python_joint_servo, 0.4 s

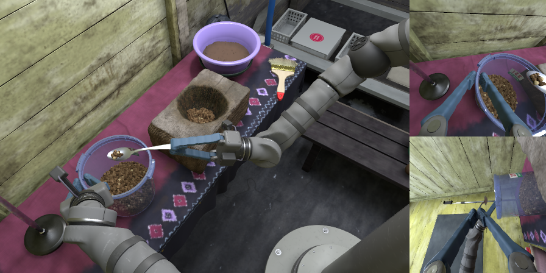R joints 41 8 -97 58 -78 -64 79, 601 117 213, 77 59 24, 18 15 -97, 0. L joints 38 28 -33 54 -120 40 -48, 763 298 159, 70 -35 -61, -45 -89 0, 9. Camera 306 434 850, 31 -49 -81, -85 -52 -2
right.servo_j([0.715, 0.140, -1.696, 1.007, -1.369, -1.115, 1.382])
right.gripper.move(0.000)
left.servo_j([0.656, 0.492, -0.570, 0.938, -2.089, 0.692, -0.844])
left.gripper.move(0.009)

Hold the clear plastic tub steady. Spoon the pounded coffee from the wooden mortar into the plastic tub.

right.servo_j([0.720, 0.137, -1.701, 0.997, -1.378, -1.113, 1.401])
left.servo_j([0.655, 0.493, -0.571, 0.940, -2.090, 0.690, -0.848])
left.gripper.move(0.000)
